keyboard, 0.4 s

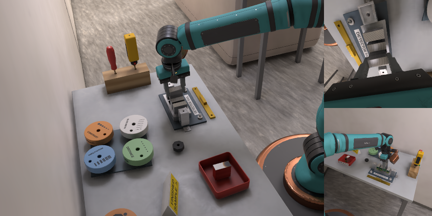R -17 749 1008, 3 99 13, -96 6 -27, 49. Camera 1672, -6 63 77, 100 9 0

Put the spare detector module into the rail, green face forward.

> f2 w1 x10
